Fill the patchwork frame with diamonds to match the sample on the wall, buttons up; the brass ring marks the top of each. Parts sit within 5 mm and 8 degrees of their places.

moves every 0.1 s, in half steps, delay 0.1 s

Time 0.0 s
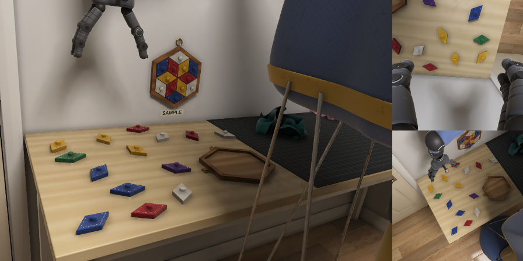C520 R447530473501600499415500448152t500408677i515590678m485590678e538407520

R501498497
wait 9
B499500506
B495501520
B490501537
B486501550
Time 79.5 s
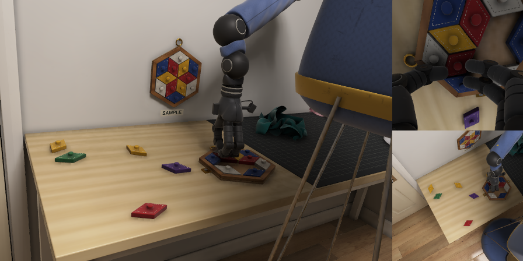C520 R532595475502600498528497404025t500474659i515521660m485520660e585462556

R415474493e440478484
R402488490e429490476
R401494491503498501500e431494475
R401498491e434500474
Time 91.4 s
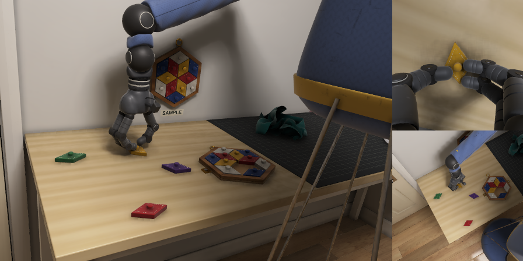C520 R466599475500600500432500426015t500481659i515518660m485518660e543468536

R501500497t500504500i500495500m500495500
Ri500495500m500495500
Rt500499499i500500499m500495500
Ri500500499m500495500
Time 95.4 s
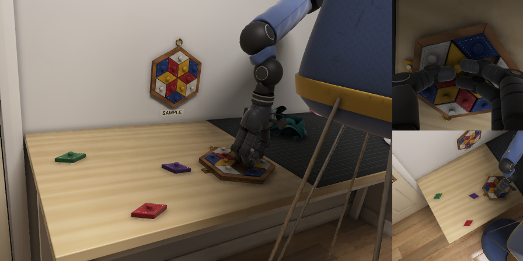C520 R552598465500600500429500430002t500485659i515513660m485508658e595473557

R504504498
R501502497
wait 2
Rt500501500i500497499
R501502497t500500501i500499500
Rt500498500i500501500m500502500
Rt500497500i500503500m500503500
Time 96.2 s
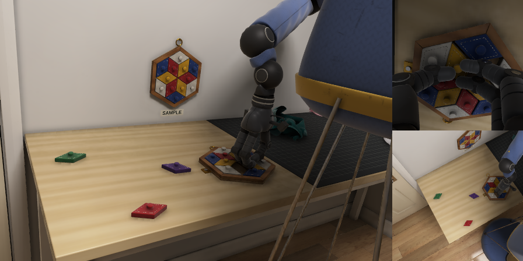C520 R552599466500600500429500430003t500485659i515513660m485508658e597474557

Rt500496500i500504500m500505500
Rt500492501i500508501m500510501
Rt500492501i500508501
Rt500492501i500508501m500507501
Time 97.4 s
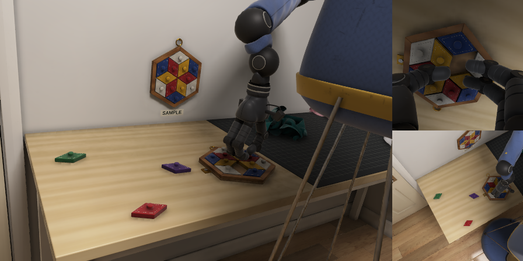C520 R546590460499600500430499429021t500477659i515522660m485520660e583469554

R424496425502496499500e382510451
R426498424e385508445
R426498424500498500500e398506443
R426498424500496500500e409510444
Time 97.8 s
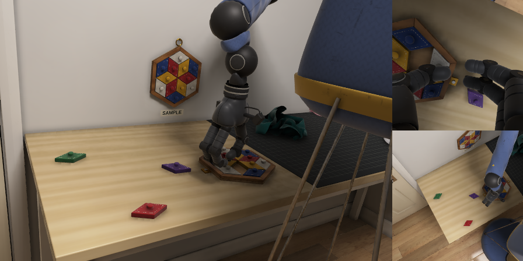C520 R530589444500600500431500427020t500478659i515521660m485520660e555471542

R426498424e412504440
R427498425498498501500e406470432
R427498425498496501500e407456431
R427496425e408446424
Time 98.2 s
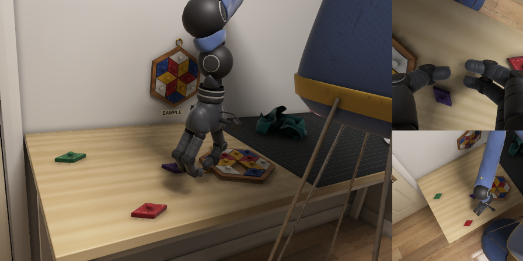C520 R514589427501600500433500426020t500478659i515521660m485520660e533470527

R427498425501498502500e417462424
R425498426501496502500e433484429
R428500427e448504435
R437508436498498501500e460512446
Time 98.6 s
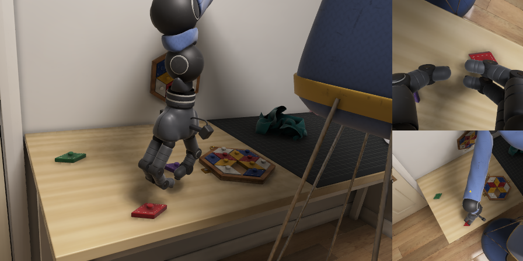C520 R495589410500600501435501424020t500478659i515521660m485520660e513462509

R451518449498498501500
R473520469
R489516488501498502500
R498510496
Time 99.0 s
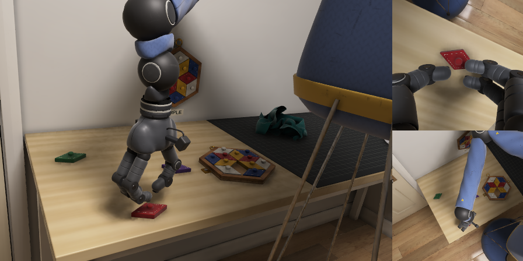C520 R487592401501600500436501423020t500478659i515521660m485520660e506465498

hold
hold
hold
R502514499
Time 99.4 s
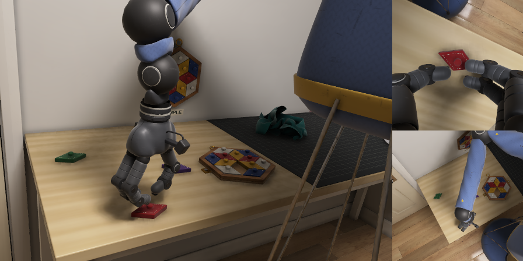C520 R486594400500600500437500423020t500478659i515521660m485520660e506466497

R501530497t500504500i500496500m500496500
R501528497i500495500m500495500
R501516497t500504500i500495500m500495500
R502508499498500501500t500504500i500495500m500495500
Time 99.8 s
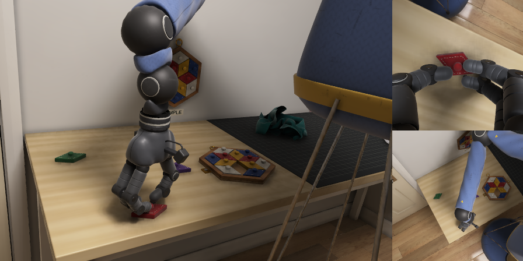C520 R486599400500600500437500423013t500481659i515517660m485517660e506470496

Ri500495500m500495500
Rt500504500i500495500m500495500
Rt500499500i500501500m500495500
Rm500495500
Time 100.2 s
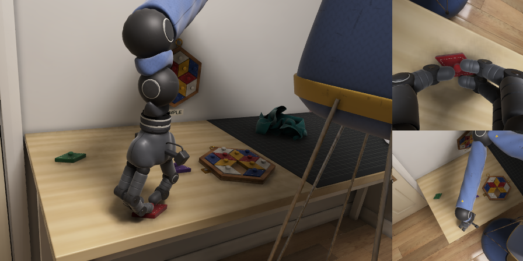C520 R487600400500600499437499423005t500484659i515513661m485511660e507471497

Rt500502498i500497498m500500499
Rt500505497i500495498m500499498
Rt500505498
R501498497
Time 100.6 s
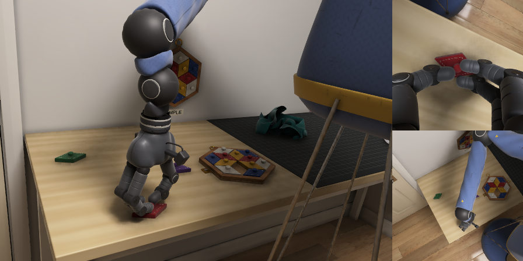C520 R487600400500600499437499423004t500484658i515513660m485509659e507471497

Ri500496499
R501492497
R501482497i500495498
R504466503502494499500m500499500
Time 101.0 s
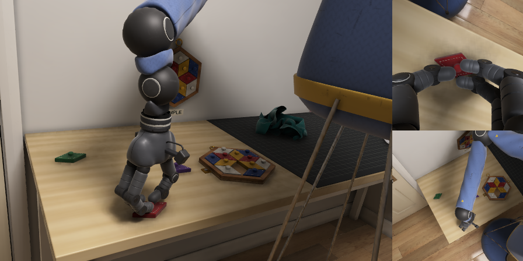C520 R487599400500600499437499423002t500486658i515513661m485508659e507471497

R514448513502484499500
R532448531500476500500e519450540
R556464554500472500500e536454560
R570480569500470500500
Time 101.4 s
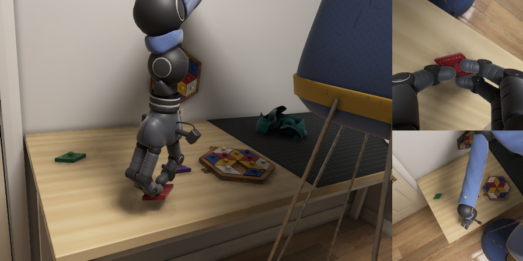C520 R491589405500600500448500415002t500486658i515513660m485507658e508463501

R575490574500468500500
R575498574501468497500
R575500574501468497500e565482568
R574498572502468499500
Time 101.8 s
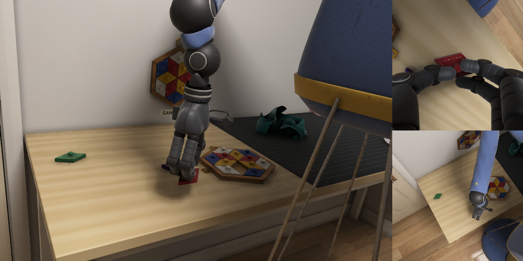C520 R506588420500600499467499406002t500486658i515513660m485507658e520457517

R574498572502468499500
R572500573502468499500
R572498573502468499500e588484569
R575498574502468499500e597484569
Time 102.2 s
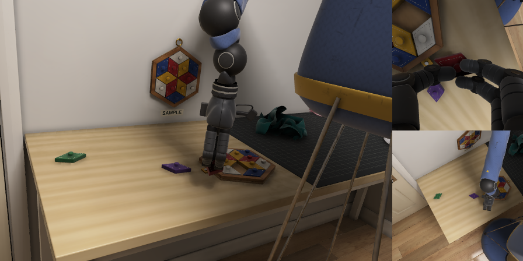C520 R524588439499600500494500400002t500486658i515513660m485507658e537454533

R574500572502468499500e605488567
R566506565501468497500e614510562
R553514554502468499500e618536558
R538520534502472499500e587540536
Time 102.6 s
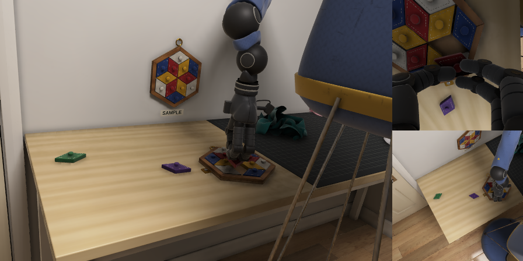C520 R539589454500600500519500402002t500486658i515513660m485507658e559453547

R517520516502482499500e542524516
R504512503502490499500
Rt500502499i500494497
hold
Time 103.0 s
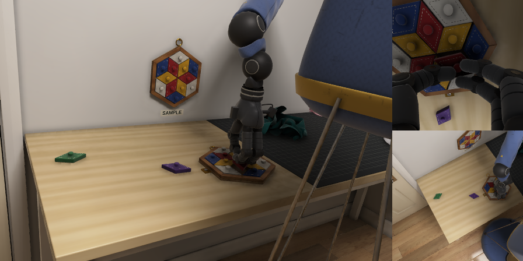C520 R542593458500600500531500405002t500486658i515513660m485507658e569459551

R501498497
hold
R502500499499502498500
R499502498495504494500
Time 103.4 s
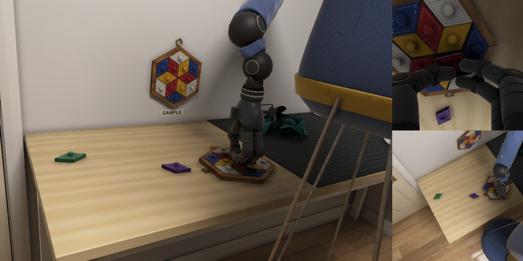C520 R543593458500600500531500405002t500485658i515512660m485507658e570459551

R499504498492506493500
R498504501491506491500
R500508500494504492500
R500518500
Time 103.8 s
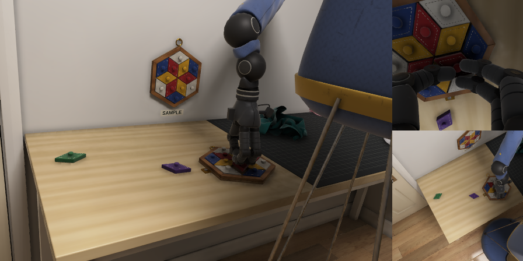C520 R543594458506600494527493404002t500485658i515512660m485507658e573459552

R501520497
R501512493502500504500
R501506493505500504500
R500504496505500506500
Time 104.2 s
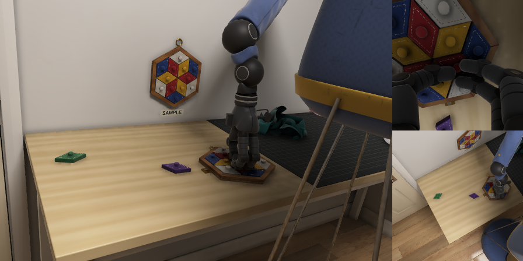C520 R543598458505600494526493404002t500485658i515512660m485507658e574463552

R501502497505500504500
R501500497
hold
hold
